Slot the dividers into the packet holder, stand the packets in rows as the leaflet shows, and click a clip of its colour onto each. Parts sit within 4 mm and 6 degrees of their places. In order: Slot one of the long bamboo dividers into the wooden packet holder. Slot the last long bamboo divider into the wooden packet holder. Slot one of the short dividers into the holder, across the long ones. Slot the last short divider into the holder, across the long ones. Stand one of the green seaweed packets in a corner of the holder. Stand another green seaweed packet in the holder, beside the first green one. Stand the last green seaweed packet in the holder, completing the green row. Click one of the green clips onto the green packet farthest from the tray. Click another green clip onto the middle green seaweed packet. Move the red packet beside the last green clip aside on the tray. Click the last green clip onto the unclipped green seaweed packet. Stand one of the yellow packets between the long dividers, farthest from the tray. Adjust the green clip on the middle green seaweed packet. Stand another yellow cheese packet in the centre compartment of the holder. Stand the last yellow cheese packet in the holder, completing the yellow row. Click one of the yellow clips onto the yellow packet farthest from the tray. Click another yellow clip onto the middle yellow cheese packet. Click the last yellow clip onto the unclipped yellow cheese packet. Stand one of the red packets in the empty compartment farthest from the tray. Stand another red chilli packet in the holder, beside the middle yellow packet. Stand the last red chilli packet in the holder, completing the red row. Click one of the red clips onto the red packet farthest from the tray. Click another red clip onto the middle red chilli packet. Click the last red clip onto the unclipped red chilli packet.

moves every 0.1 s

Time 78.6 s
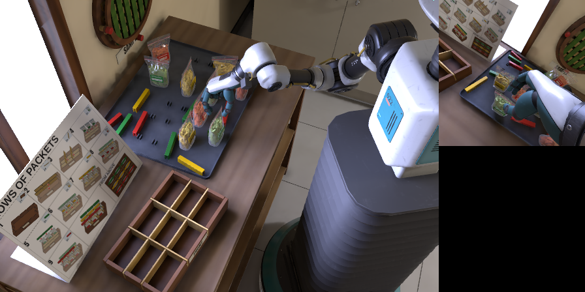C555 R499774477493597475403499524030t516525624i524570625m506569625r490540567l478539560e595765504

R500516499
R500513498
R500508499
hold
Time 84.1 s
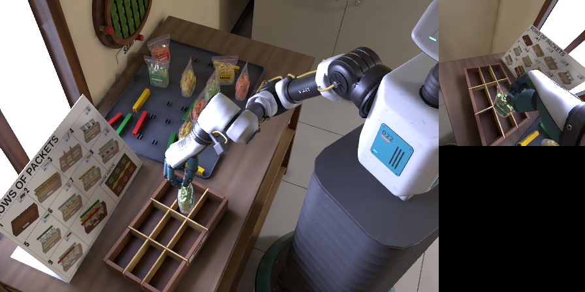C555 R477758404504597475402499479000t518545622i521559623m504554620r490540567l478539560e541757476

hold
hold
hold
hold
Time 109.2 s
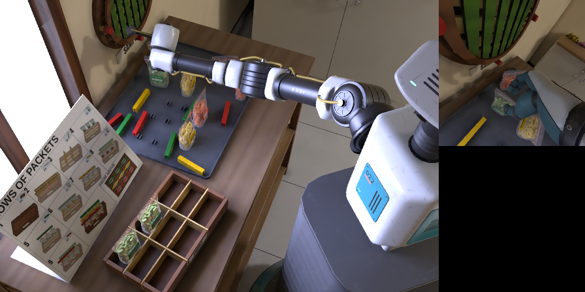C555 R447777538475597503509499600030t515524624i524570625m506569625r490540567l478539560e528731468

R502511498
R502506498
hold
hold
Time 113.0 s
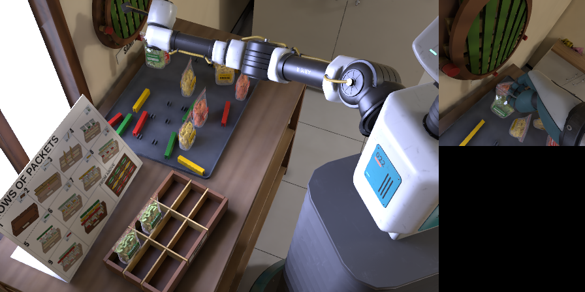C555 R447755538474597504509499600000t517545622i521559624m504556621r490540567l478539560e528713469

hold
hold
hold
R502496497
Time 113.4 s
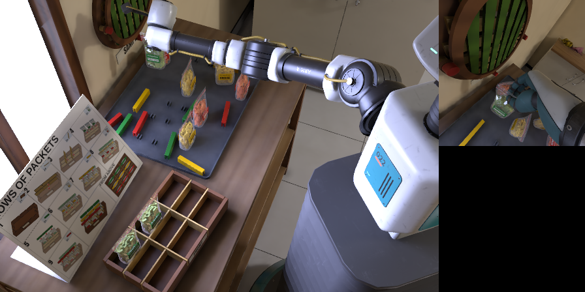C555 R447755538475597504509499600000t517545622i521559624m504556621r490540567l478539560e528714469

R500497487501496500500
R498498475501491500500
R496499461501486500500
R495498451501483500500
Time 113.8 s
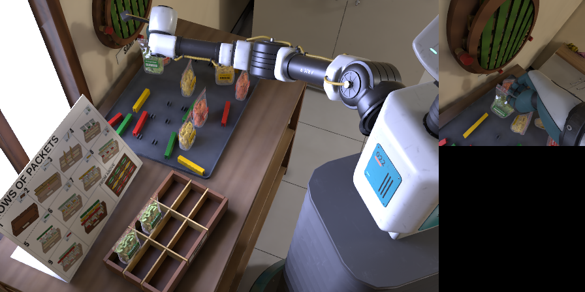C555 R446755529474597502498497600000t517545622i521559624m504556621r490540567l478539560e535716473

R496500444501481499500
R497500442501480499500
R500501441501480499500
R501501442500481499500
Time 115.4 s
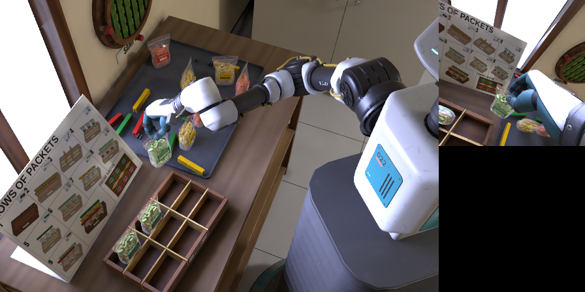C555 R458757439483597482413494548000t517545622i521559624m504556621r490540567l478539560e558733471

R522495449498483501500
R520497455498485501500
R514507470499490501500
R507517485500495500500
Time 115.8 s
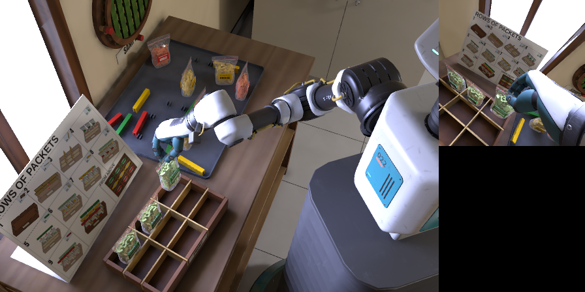C555 R466757421485596477405493530000t517545622i521559624m504556621r490540567l478539560e563745459

R502515495500498500500
R500506498
hold
hold
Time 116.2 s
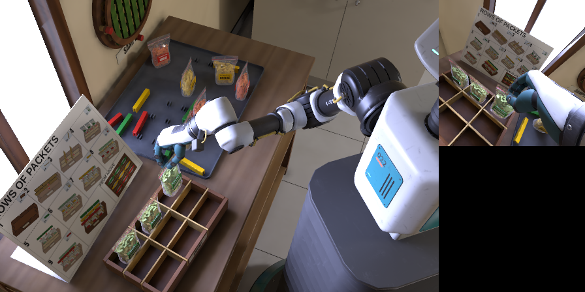C555 R467761420486596477404493528000t517545622i521559624m504556621r490540567l478539560e565747456

hold
hold
hold
R499499499
hold
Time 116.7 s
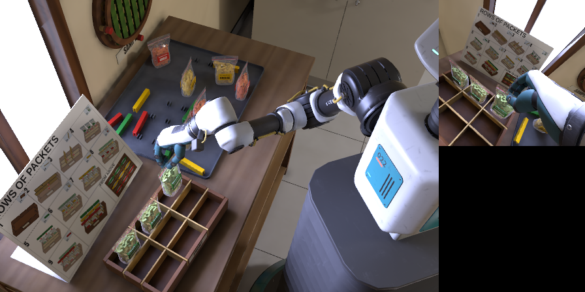C555 R466761420486596477404493528000t517545622i521559624m504556621r490540567l478539560e565747456

hold
hold
R501503497502503504500
R502508497503505507500
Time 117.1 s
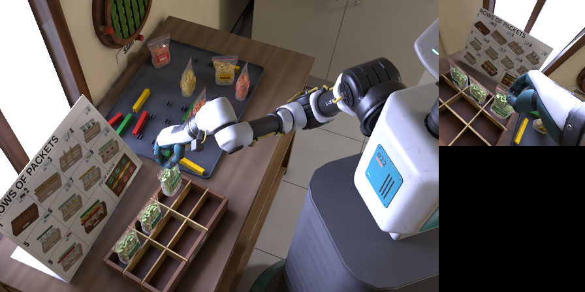C555 R466762420484596478405491530000t517545622i521559624m504556621r490540567l478539560e566748454

R503511497503504506500
R502511498
R501512499
R500514499
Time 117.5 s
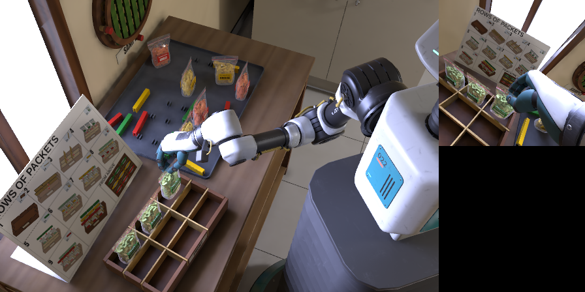C555 R467766420478596481407485532000t517545622i521559624m504556621r490540567l478539560e572753447

R500517499
R500521499
R501520499
R500514499
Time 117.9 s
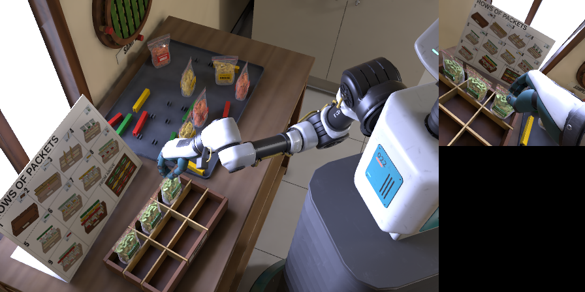C555 R467775420478596481407485532000t517545622i521559624m504556621r490540567l478539560e575754444

R500507499
hold
R501500499
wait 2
Rt499502500i500496499m500497499
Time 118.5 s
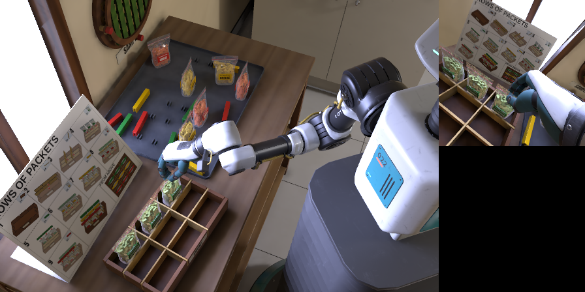C555 R467777420478596481407485532000t517546622i521559624m504556621r490540567l478539560e576754444

Rt500499500i500499500m500499500
Rt500498500i500502500m500502500
Rt500497499i500505500m500505500
Rt499485501i500512501m500513502
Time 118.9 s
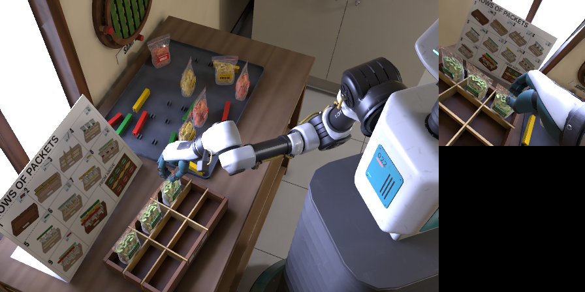C555 R467777420478596481407485532002t518543622i521561624m504558621r490540567l478539560e576754444

Rt498482502i501513501m501514503
Rt498485502i502507501m501508503
Ri502500500m502502502
Rt499496500m501500501
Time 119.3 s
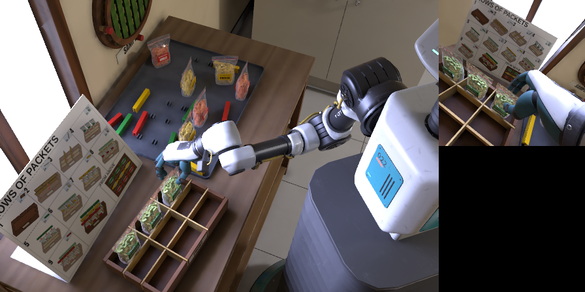C555 R467777420478596481407485532031t516526624i523573625m505570624r490540567l478539560e576754443

hold
hold
hold
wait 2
R500492499
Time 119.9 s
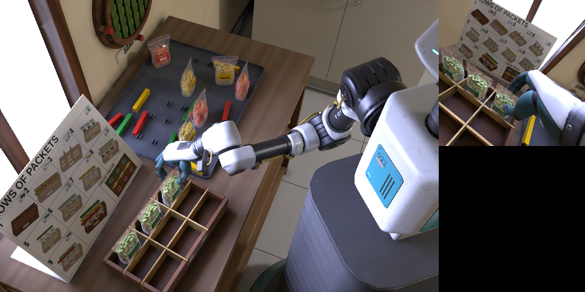C555 R467777420478596481407485532032t515523624i524570625m506570625r490540567l478539560e576754443

R500480499
R496470506500501500500
R490469519502501499500
R483477533504502498500
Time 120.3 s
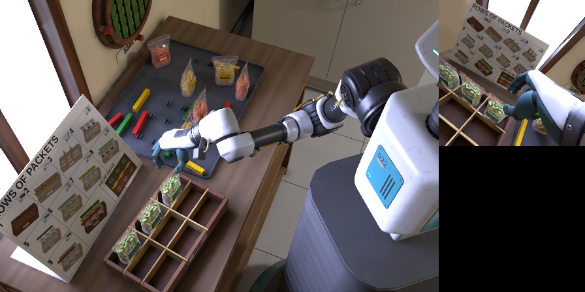C555 R464767425478596482407485533032t515523624i524570625m506570625r490540567l478539560e571750452

R478488544505502498500
R476496550505503498500
R476498551505503498500
R476498550505503498500
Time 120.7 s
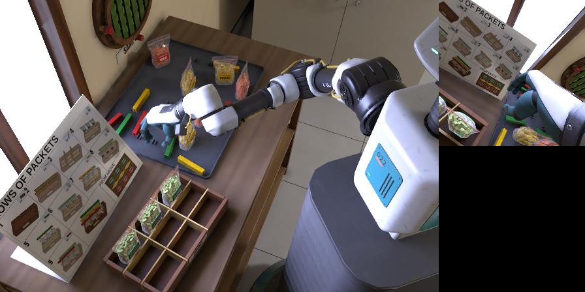C555 R455765446481598490408486536032t515523624i524570625m506570625r490540567l478539560e562733472

R475498550506502499500
R475498550506502499500
R475498551506503498500
R475498551506503498500
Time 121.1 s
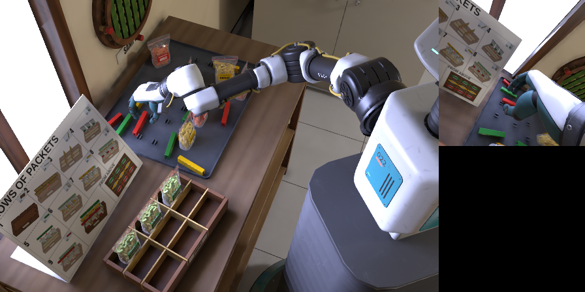C555 R445765467484599498409486538032t515523624i524570625m506570625r490540567l478539560e555724478

R475498551506503499500
R476498549506502499500
R478499547506502498500
R481499541505502498500
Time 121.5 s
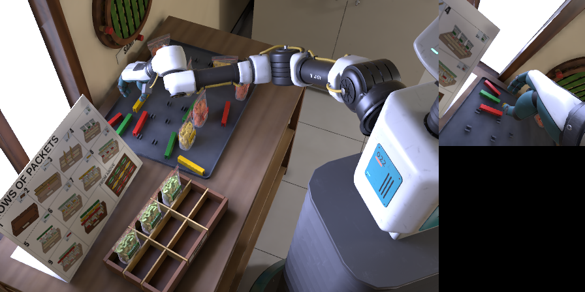C555 R435765488487599505409486540032t515523624i524570625m506570625r490540567l478539560e547724474

R484499533504502499500
R490499520503501500500
R496499508
hold
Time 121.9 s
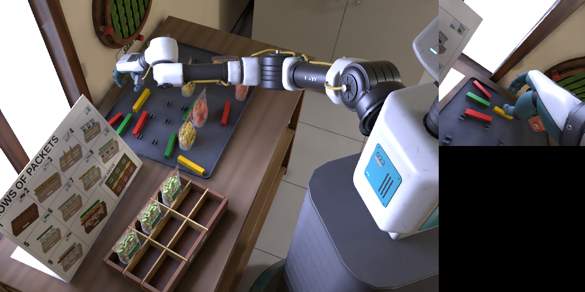C555 R431765496488599508410485540032t515523624i524570625m506570625r490540567l478539560e540724470

hold
hold
hold
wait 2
R502498499
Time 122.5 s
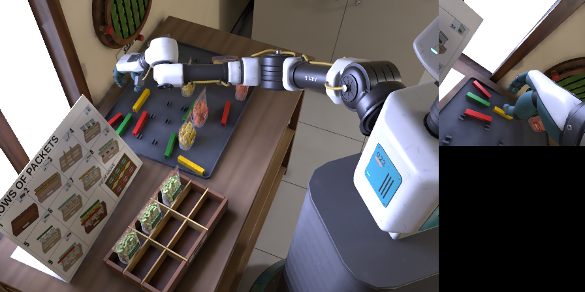C555 R431765496487599508410485540032t515523624i524570625m506570625r490540567l478539560e540725470

hold
hold
hold
B498498503
B493493513
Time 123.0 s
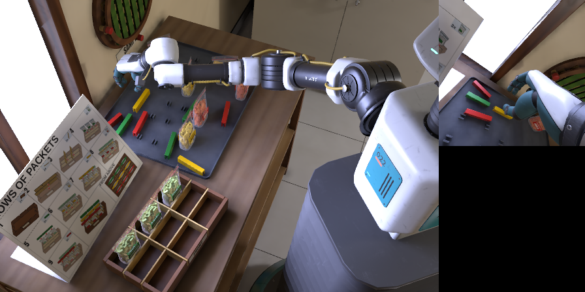C555 R432765496487599508410485540032t515523624i524570625m506570625r490540567l478539560e540724470

B486486525
R502499502 B481481534
B478478538
B478478538
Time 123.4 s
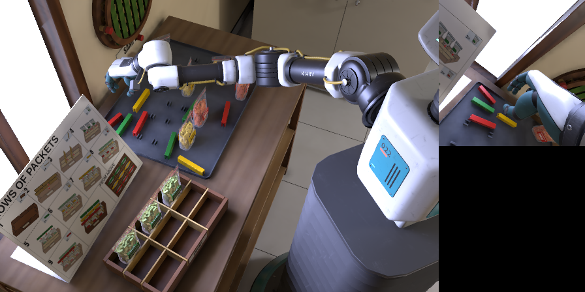C555 R425766490487599507406485532032t515523624i524570625m506570625r490540567l478539560e536724474

B482483531
B489489519
hold
hold
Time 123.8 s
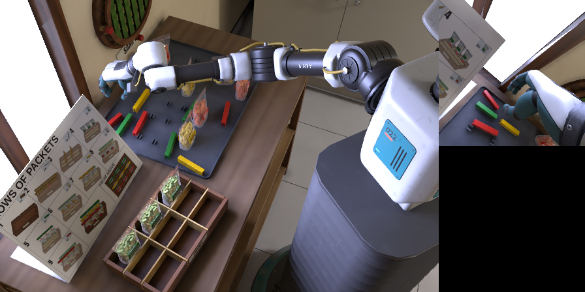C555 R422765487486599506405485526032t515523624i524570625m506570625r490540567l478539560e533725477

hold
hold
hold
hold
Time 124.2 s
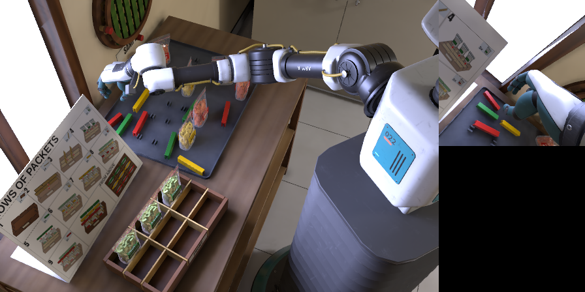C555 R422765486486599507405485526032t515523624i524570625m506570625r490540567l478539560e533724476

hold
hold
hold
R501508498
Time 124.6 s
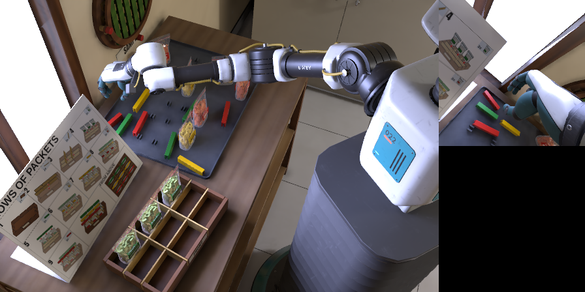C555 R422765486486599506405485526032t515523624i524570625m506570625r490540567l478539560e533724477

R500520499
R500533499
R499539499
R499542498501499501500
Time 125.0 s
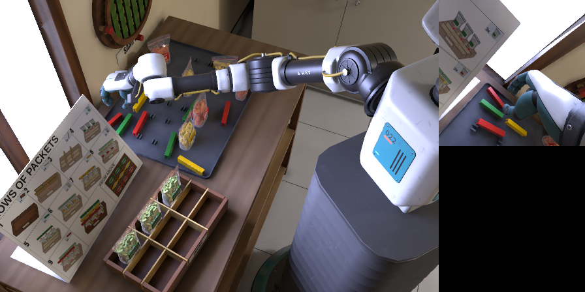C555 R421777486486599506405485526032t515523624i524570625m506570625r490540567l478539560e532729470

R500540497
R501533498
R501524499
R501512499
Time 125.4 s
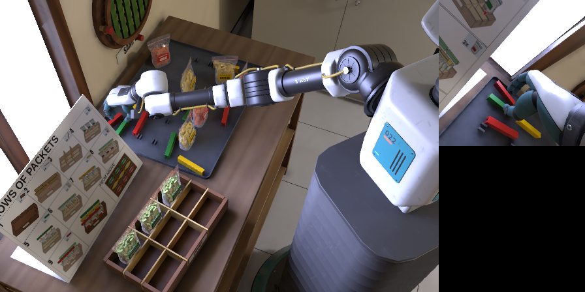C555 R421792486486599507405484525032t515523624i524570625m506570625r490540567l478539560e529733462

R502503499
hold
hold
hold
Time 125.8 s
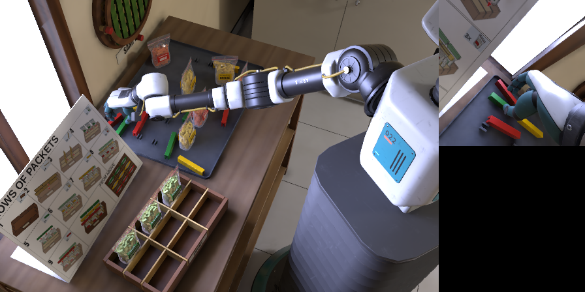C555 R421793486485599507405484525032t515523624i524570625m506570625r490540567l478539560e529734461

hold
hold
R502497500
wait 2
R501498499
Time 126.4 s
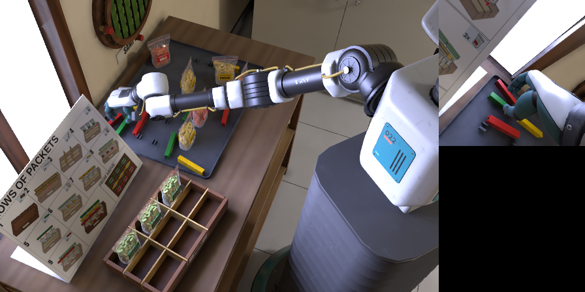C555 R421793486485599507405484525032t515523624i524570625m506570625r490540567l478539560e529734461

hold
hold
R501506499t500502500m500499500r500500499
R501513500t501512498i499495500m500495499r500500498l501500498
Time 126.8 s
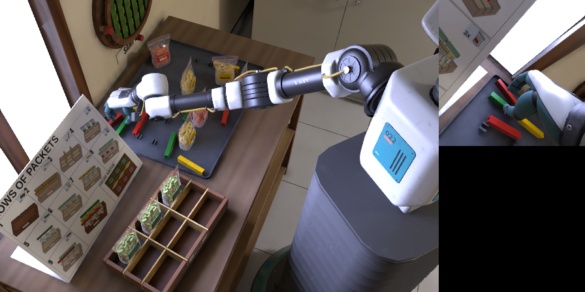C555 R421795486486599507405484525031t515524624i524570625m506570625r490540566l478539560e529733461

R501517499499500499500t500504500i500499500m500499500r500500499l501500500
R501516499t501514497i499493499m500493498r500500498l500500498
R501515498500500500500t500500501i500499500m500499500r500500501l500500501
R502513499t500508498i500495499m500495499r500500498l500501498
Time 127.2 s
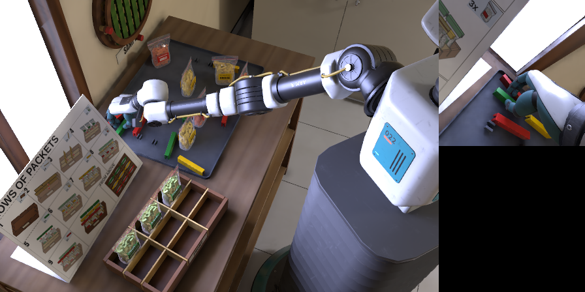C555 R420802486486599506404485525016t516534623i523565625m506565624r490540565l479539559e524732455

R502507499t499491502i501502501m500503502r500500501l500500501
hold
hold
hold
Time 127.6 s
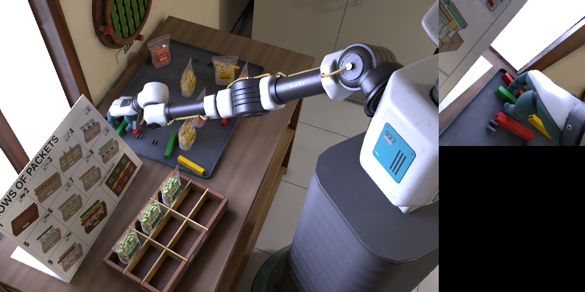C555 R420804486486599506404485525025t515527624i524567625m506567625r490540566l479539559e521731452

Rt500499500
hold
R503497498m501501500
hold
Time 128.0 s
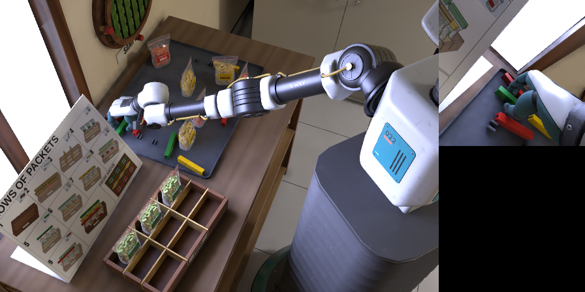C555 R420804486486599506404485525026t515526624i524567625m507567625r490540566l479539559e522732452

R503497499m500501500
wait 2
Rm500499500
Rt502514499i498494500m497493500
Rt502517498i497488497m498488495
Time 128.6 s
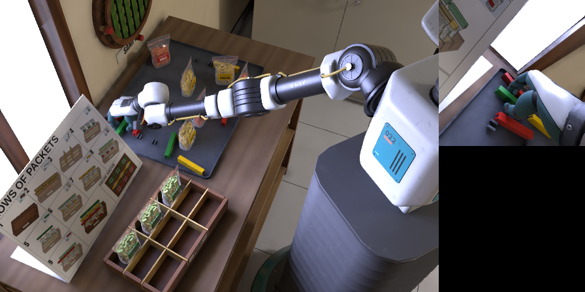C555 R420804486486599506404485525022t515529624i523566625m505566626r490540566l479539559e522732453

Rt502518498i498487496m499488495
Rt502518496i499487496m500488494
Rt503523493i499487495m501488494
Rt503527490m501488494
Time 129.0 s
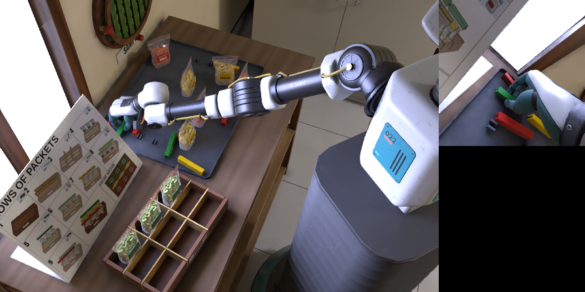C555 R420804486486599506404485525008t516535625i522559624m504558622r490540566l479539559e522732453

Rt502528489m501488493
hold
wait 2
R502488499
R502478499
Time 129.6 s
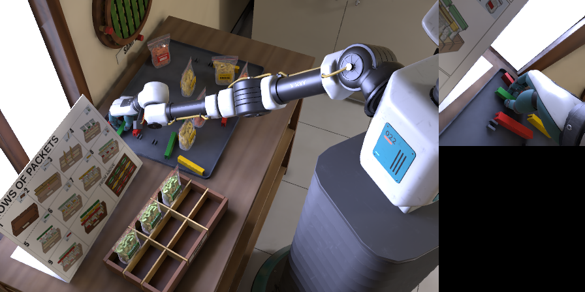C555 R421804486486599506404485525008t516535626i522559624m505557622r490540566l479539559e523732454

R502466500
R502459499
R502451499
R502447499
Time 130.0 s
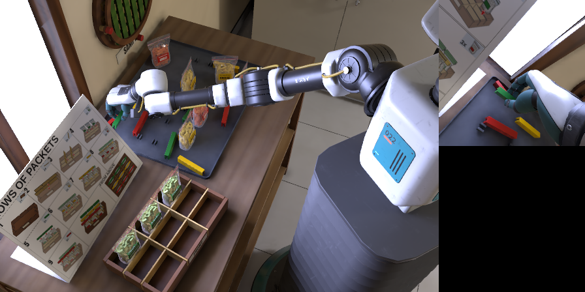C555 R421788486486599507405485526008t516535626i522559624m504557622r490540566l479539559e530733464

R501445499
R501446499
R501445499
R501445499
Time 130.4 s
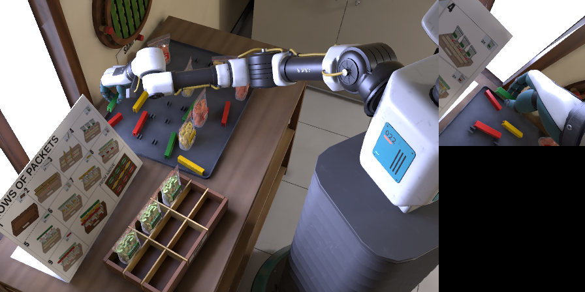C555 R421767486486599507405485526008t516535626i522559624m504557622r490540566l479539559e532725475

R501445499
R501445499
R501449499
R501453499
